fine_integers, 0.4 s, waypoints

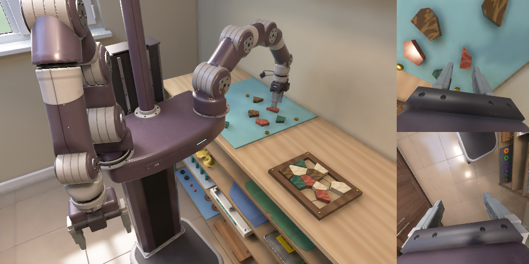R 246 -300 1068, 0 0 -100, 26 96 1, 94. L -12 685 927, 1 -1 -100, -22 98 -1, 46. Base. Camera 680 -346 1645, -63 48 -60, 62 78 -2
24620,-30011,106783,4179,31131,78,9400,-1245,68483,92679,-3391,31125,-179,4571,0,0,0

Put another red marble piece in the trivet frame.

24762,-30101,106722,4180,31140,77,9400,-2381,68990,91591,-3411,31200,-38,4571,23,31,5
